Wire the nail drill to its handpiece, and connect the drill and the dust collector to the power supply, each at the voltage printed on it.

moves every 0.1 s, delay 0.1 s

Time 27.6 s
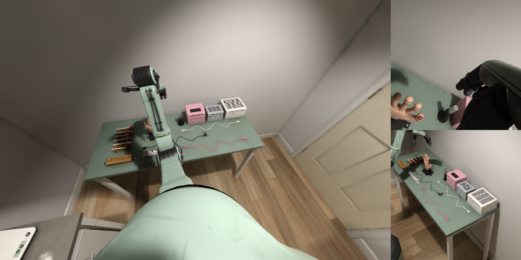C551 R448619394500600500495500600115t519487648i527625649m505626650r484626645e472630316 E497551

hold
Rm500498500
Ri497500500m500477498r500488501
Ri495500500m501448482r500451492
Ri494500499m502437455r502431465
Ri495500499m502457451r503443438
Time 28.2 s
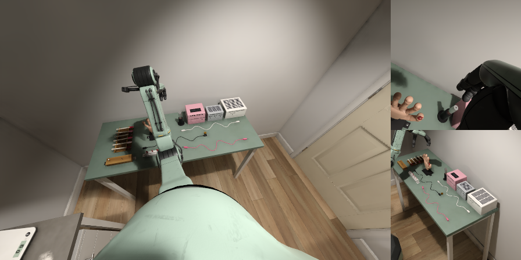C551 R448619394500600500495500600104t519487648i524625649m505596645r484604646e472630316 E497551

Rm502483467r504475447
Rm501496487r501496473
Rm500498492
Rm500499494r500500498
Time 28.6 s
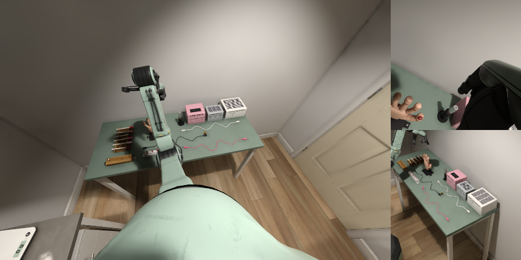C551 R448619394500600500495500600081t520487647i520620650m508553595r487548582e472630316 E497551

B500500498
B500500494
B500500487
B500500480
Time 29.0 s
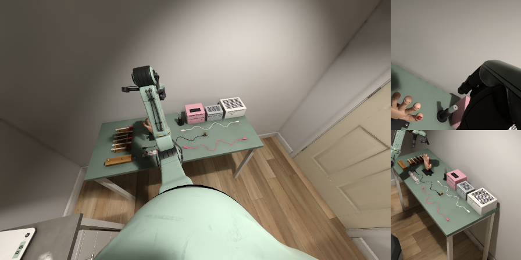C551 R448619394500600500495500600080t520487647i520620650m508552589r487548580e472630316 E497551

B500500474
R502500500 B500500469
B500500463
B500500457
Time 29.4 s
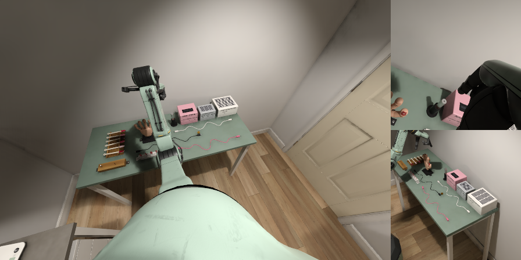C551 R448619394500600500495500600080t520487647i520620650m508552589r487548580e472630316 E497551

B500500453
B500500449
B500500445
R501500500 B500500441
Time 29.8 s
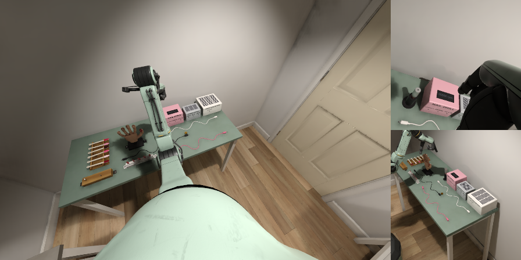C551 R448619394500600500495500600080t520487647i520620650m508552589r487548580e472630316 E497551

B500500438
B500500435
B500500434
B500500433
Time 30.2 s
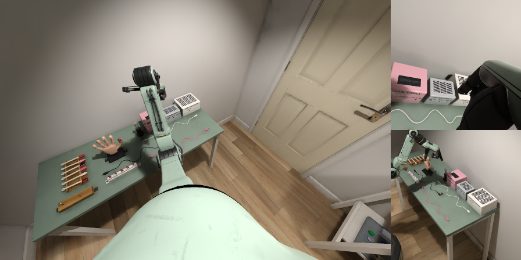C551 R448619394500600500495500600080t520487647i520620650m508552589r487548580e472630316 E497551

R500499500 B500500432
B500500432
B500500433
B500500434
